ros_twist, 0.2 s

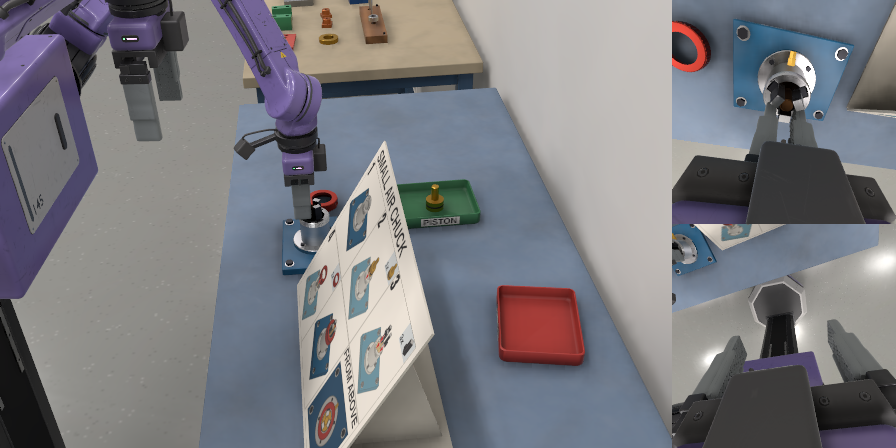R 342 -107 422, 0 0 -100, 0 -100 0, 94. L 460 183 87, 0 0 -100, 11 -99 0, 18. Base. Camera 626 -940 835, -8 82 -57, 100 6 -5

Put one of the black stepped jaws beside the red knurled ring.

right_twist: {linear: {x: 0.000, y: 0.000, z: 0.000}, angular: {x: 0.00, y: 0.00, z: 0.00}}
right_gripper: {position: 0.094}
left_twist: {linear: {x: 0.002, y: -0.003, z: -0.004}, angular: {x: 0.00, y: 0.00, z: 0.00}}
left_gripper: {position: 0.000}
cmd_vel: {linear: {x: 0.000, y: 0.000}, angular: {z: 0.00}}
